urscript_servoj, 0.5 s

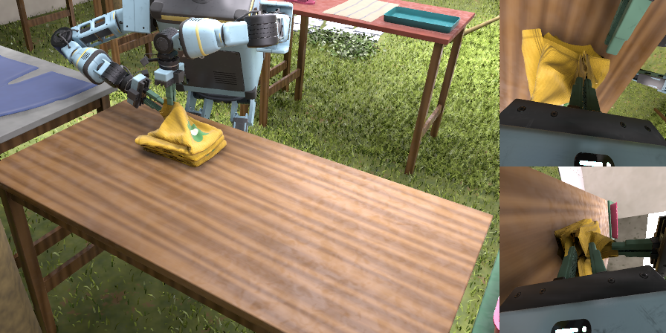R joints 39 71 -44 143 -93 21 -128, 319 -111 93, 23 90 -36, 9 35 93, 23. L joints 135 5 -101 107 -77 77 -5, 376 -49 143, 0 0 -100, -97 24 0, 4. Torso joints 378. Base. Camera 1840 501 881, -83 -15 -54, -20 98 3
servoj([0.6730, 1.2432, -0.7669, 2.4896, -1.6221, 0.3682, -2.2276]) # right
rq_move(201) # right
servoj([2.3584, 0.0941, -1.7597, 1.8687, -1.3472, 1.3352, -0.0865]) # left
rq_move(246) # left
set_torso([0.378])
set_base([0.000, 0.000, 0.0000])

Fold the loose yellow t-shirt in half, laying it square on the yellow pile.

servoj([0.7312, 1.2612, -0.7597, 2.4171, -1.5236, 0.3453, -2.2569]) # right
rq_move(183) # right
servoj([2.3598, 0.0941, -1.7586, 1.8687, -1.3460, 1.3363, -0.0866]) # left
rq_move(255) # left
